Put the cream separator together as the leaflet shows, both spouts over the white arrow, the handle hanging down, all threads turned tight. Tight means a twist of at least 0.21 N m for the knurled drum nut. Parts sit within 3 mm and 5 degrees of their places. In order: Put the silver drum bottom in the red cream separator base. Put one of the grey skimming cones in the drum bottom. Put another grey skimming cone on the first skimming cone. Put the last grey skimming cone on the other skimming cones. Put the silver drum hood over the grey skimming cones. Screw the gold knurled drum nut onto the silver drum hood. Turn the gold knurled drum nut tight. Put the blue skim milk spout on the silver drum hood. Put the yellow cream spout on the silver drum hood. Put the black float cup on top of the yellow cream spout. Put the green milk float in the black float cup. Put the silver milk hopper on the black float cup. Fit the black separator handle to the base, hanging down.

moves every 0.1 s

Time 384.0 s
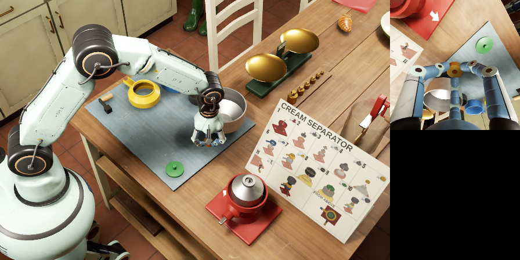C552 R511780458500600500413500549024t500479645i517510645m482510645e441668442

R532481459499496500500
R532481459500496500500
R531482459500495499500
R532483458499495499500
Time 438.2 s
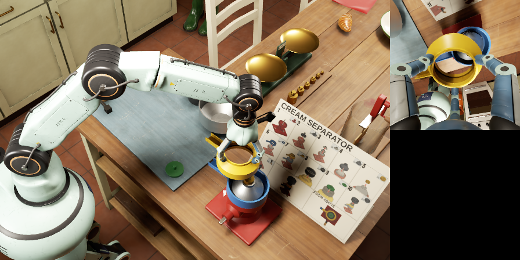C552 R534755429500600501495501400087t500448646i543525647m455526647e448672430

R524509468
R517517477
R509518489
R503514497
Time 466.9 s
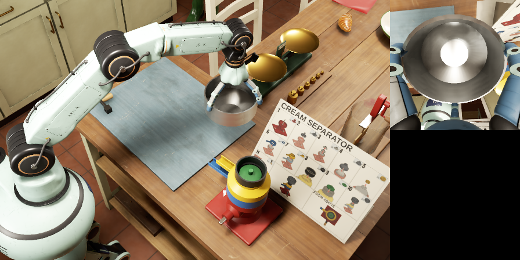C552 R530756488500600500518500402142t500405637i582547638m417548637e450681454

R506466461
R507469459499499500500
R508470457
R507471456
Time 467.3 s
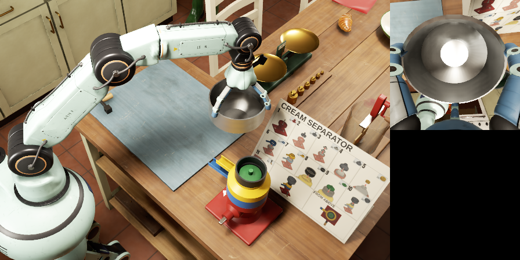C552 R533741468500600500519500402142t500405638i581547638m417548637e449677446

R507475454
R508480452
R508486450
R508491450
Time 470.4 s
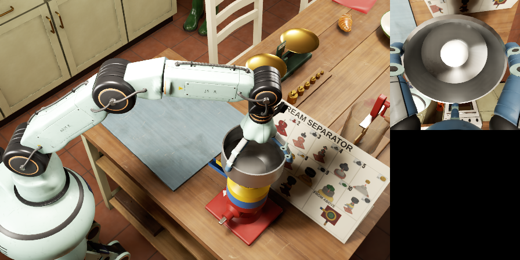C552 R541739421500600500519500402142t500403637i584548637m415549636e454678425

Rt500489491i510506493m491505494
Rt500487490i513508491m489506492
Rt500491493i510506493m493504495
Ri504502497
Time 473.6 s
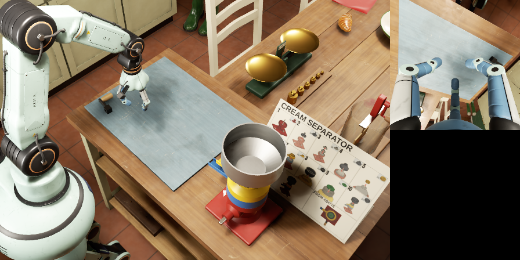C552 R449770495500600499436501577051t500463647i527516647m473516647e404652447

R464532530501458501500t500509497i486492495m514492495
R464532530500458501500t500504499i496498499m504498499
R463532531500458500500t500511498i491495497m509495497
R463532531501459500500t500500502i508504503m492504503
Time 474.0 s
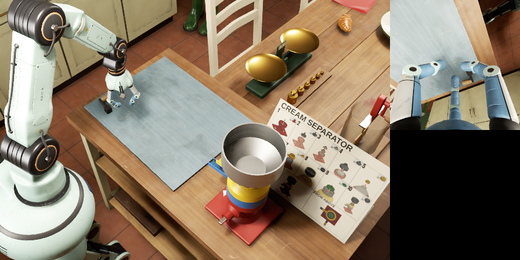C552 R431786509501600499401501515032t500472645i519511644m482511644e406657459

R463533531501458501500
R464532530501459501500
R466531529501461500500
R470529525501466500500t500499500
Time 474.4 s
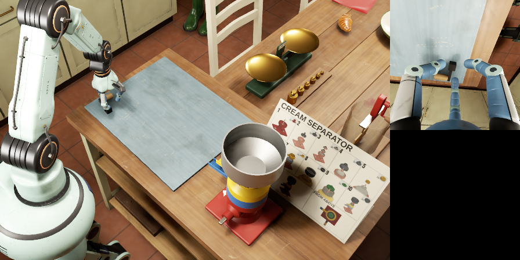C552 R415800522501600499411500453042t500471647i526514647m475514647e403665475

R479525518501476501500m499501500
R491519509501488501500
R498512504
R500505501500500500500
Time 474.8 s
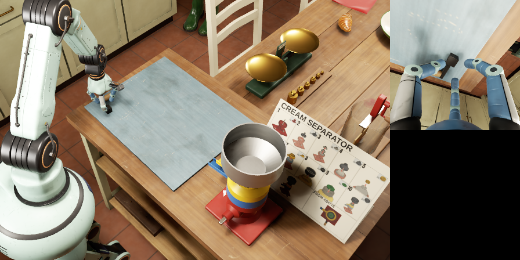C552 R409809527500600500425500434044t500470647i526515647m474515647e402671483

hold
hold
hold
hold
R501506501
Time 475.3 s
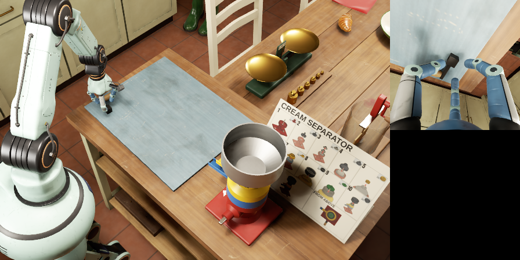C552 R409809527500600500425500434044t500470647i526515647m474515647e402671484

R502512502500501500500
R502518502
R502520501501501500500t500506500i494497500m506497500
R501517500t500512500i489494500m511494500
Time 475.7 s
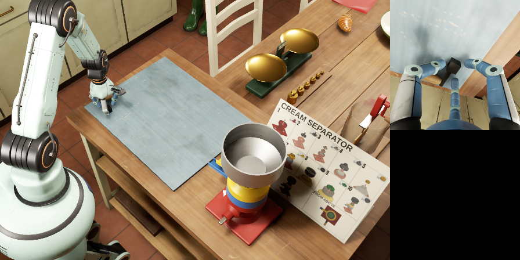C552 R410816528500600500424500435043t500471647i525514647m474515647e404676488

R500511500t500512500i489494500m511493500
R500505500t500504499i494497498m506497498
R500502500t500510495i487493492m514492492
Rt500511494i484492491m516492491
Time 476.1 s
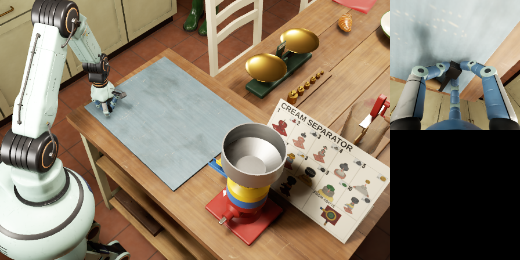C552 R410819528500600500424500435024t500481646i518509646m482510647e404678490

Rt500512494i483491490m518491490
Rt500513494i480490489m520490489
Ri479491488m522489487
Ri478491488m523489487
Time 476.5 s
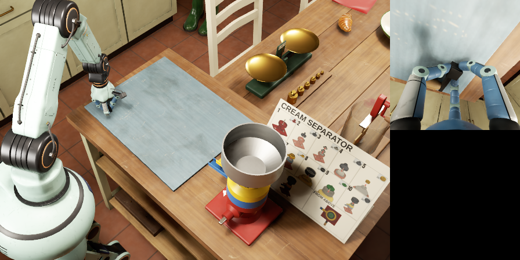C552 R410819528500600500424500435020t500485644i517507645m483509646e404678490

Rt500512494i477491487m524489486
R500498500
R500491500i476491487m524489485
R500482499i476492487
R503472495499503500500m525489485
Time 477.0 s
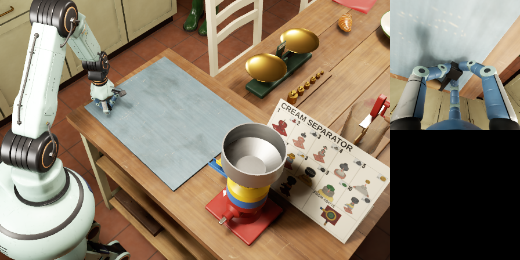C552 R410815527500600500424500435019t500485644i517508645m483509646e404675487

R508466488497508501500t500513494i475491486m526488484
R517472476494515503500t500515492i472490483m529487481
R525484465491521505500
R528491461490525505500m530487481
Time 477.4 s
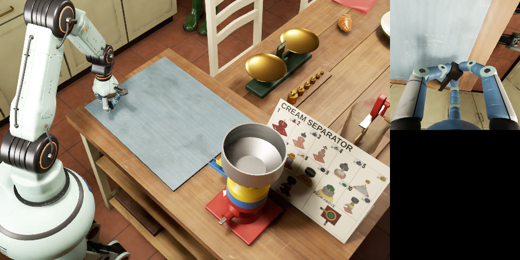C552 R417804517495600492412492454019t500486644i516508645m482509646e407668478

R528493461490526505500i472489482m530487480
R526495460489526505500
R523496460489525506500
R518497462489525507500
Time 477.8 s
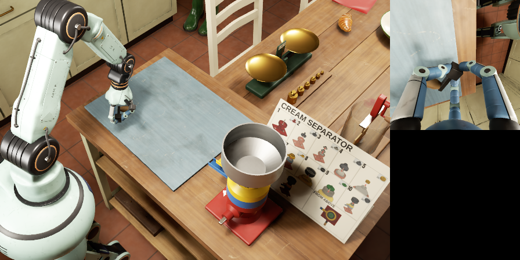C552 R426802502484597482402482488019t500486644i516508645m482509646e416667472

R515497462489525507500i471490483m531488480
R512498464489524508500
R510498465489524508500
R509498466490524509500
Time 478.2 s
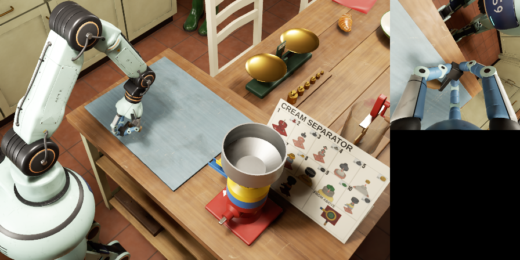C552 R432800483462590477410471534019t500486644i516508645m483509646e425668467

R507499467490524510500t500513493i470490481m530488480
R506499468490524511500
R505499470490524511500
R504499473491524511500
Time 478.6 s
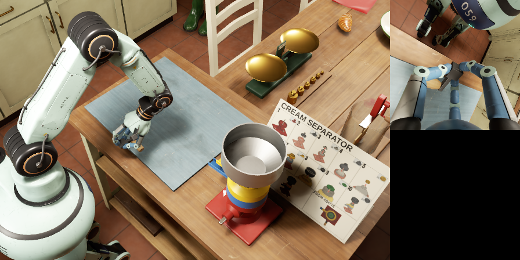C552 R434799470441579483435466568019t500486644i516508645m482509646e437672460

R503500474492523512500
R503500475492523513500t500512494m531489480
R503500476493523513500
R503500477493523514500
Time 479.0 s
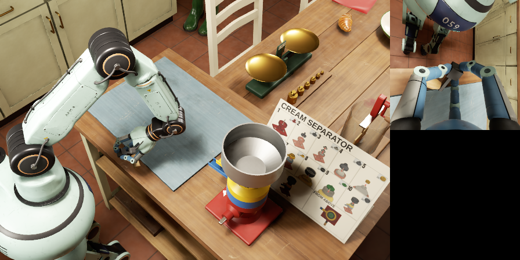C552 R435799459423564499470466589019t500486644i516508645m483509646e449679451

R504501477494523515500
R506501478495523515500
R507501479496523515500
R507501480497523515500t500511495i469490481
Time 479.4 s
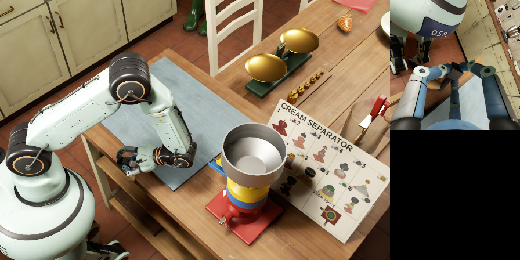C552 R437798452415548521506470595019t500486644i516508645m483509646e460688437

R508501480497523515500
R510502479498523516500
R511502479500523516500
R514503477501523516500
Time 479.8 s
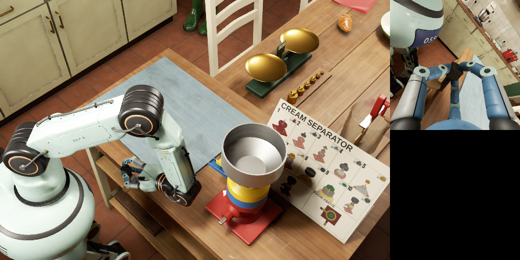C552 R442798443420526553550481585019t500486644i516509645m483509646e468698419

R515504476502522516500t500510495i469491481m532489479
R517505475503523516500
R518504475503522515500
R515503479503518512500
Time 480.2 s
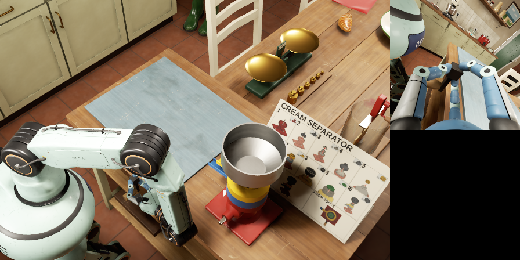C552 R450800433438507578578494562019t500486644i516509645m483510646e470711398

R510503486503513509500
R505502494501507505500
Rt500509496i469492482m532490479
hold
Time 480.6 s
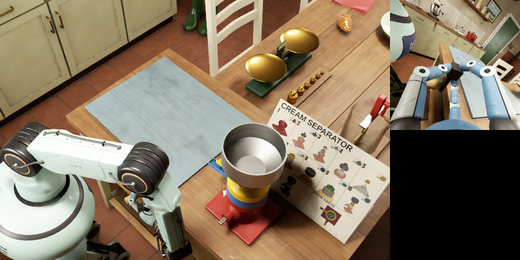C552 R453800430448500586586500552019t500486644i516509645m483510646e469716391

hold
hold
Rt500508496i468492481 B500499501
B499497502
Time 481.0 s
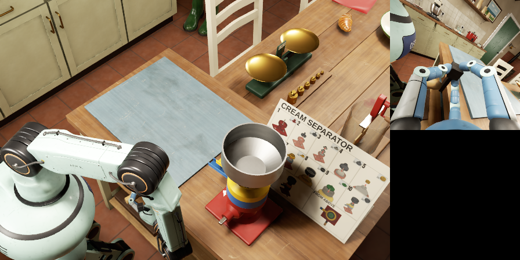C552 R453800430448500585585500552019t500486644i516509645m483510646e469716391

B498493503
B497489504
B496486506
B495483508
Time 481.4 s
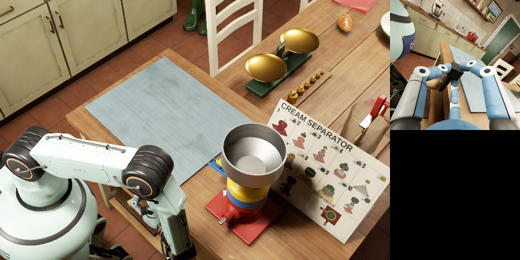C552 R456800426447500585585500553019t500486644i516509645m483510646e472716389

Rt500507497i469493481m533490479 B495480509
B494477510
B493473512
B492471513
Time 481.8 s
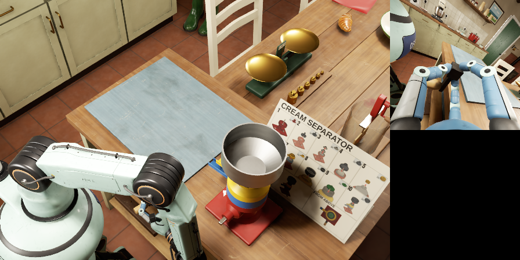C552 R462800419444500583583500556019t500486644i516509645m483510646e479716383

B492469514
B492467515
B491465516
Rt500506498i468494481m533490478 B490464516
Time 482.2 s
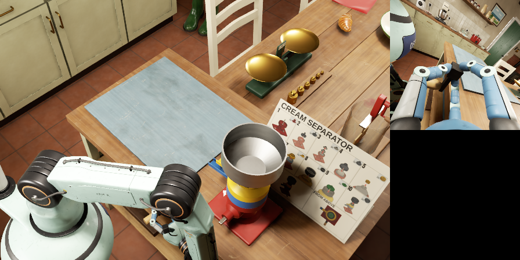C552 R471800410440500580580500560019t500486644i516509645m483510646e489716375

B490463516
B490462517
B490462517
B490461517
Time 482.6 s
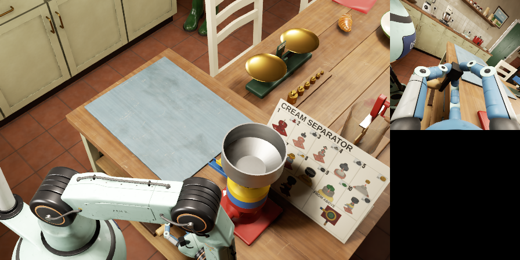C552 R482800400436500577577500564019t500486644i516509645m483510646e502716366

B490461517
Rt500505498i469494482m533491479 B490463517
B491463517
B491464516
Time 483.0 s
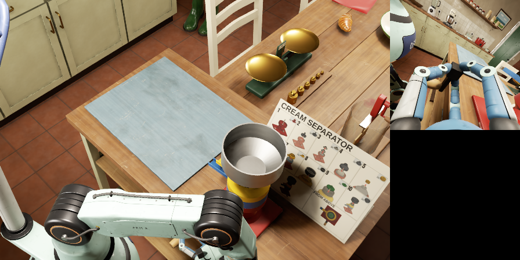C552 R493800391432500573573500568019t500486645i516509645m483510646e515716358

B491466515
B491468514
R499499500 B492470513
B493473512
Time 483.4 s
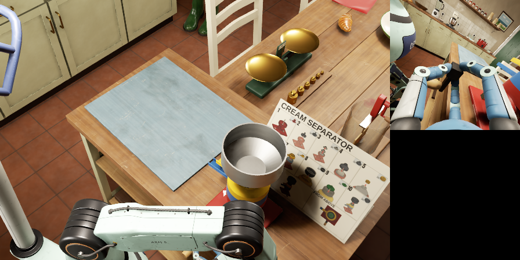C552 R502800384429500571571500571019t500486645i516509645m483510646e526716351

B494476511
B494478510
B495482508
B496485507
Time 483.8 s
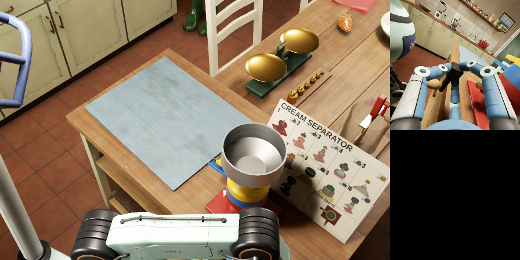C552 R509800379427500568568500573019t500486645i516509645m483510646e534716347

B497488506
B498491504
B498495502
hold
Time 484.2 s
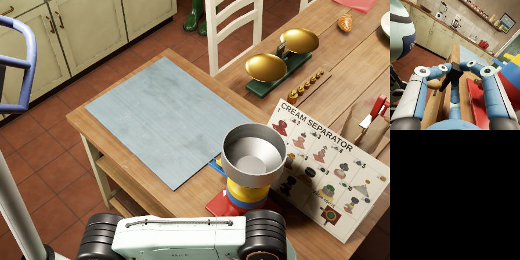C552 R511800378426500568568500574019t500486645i516509645m483510646e537716346

hold
hold
hold
hold
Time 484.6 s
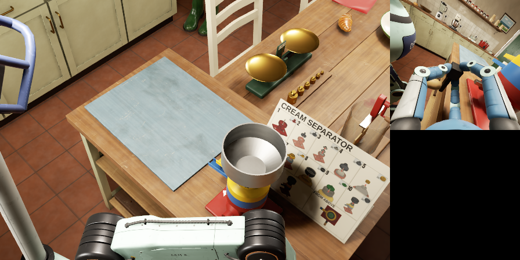C552 R511800378426500568568500574019t500486645i516509645m483510646e537716346

hold
hold
R501502505500501500500t500504498i470494482m532491479
R503504512499502499500
R504506519499502498500
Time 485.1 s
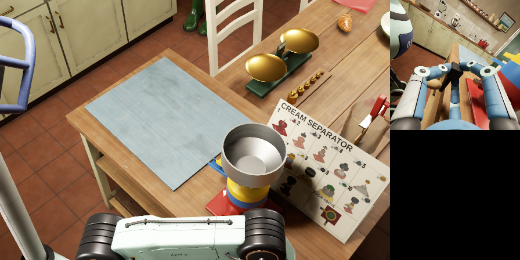C552 R512801380427501569569500573019t500486644i516509645m483510646e537716347

R505508523499503497500
R506507522499503498500t500505498i468493481m533491478
R506506519499502499500
R505504515
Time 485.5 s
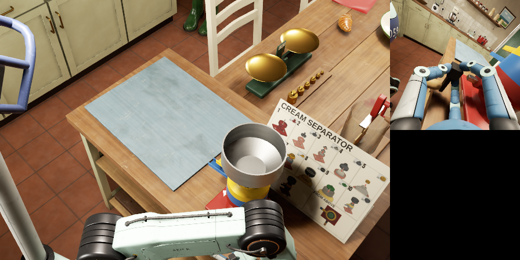C552 R514804390430504571571499571019t500486644i516509645m483510646e538717353

R504502510500501499500
R502501505
hold
hold
hold
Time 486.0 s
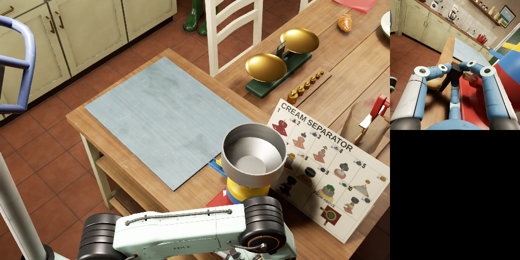C552 R515805393430505571571498570019t500486644i516509645m483510646e538718355

hold
R501500501
R502500503501501501500
R502500504
R503501504500501500500
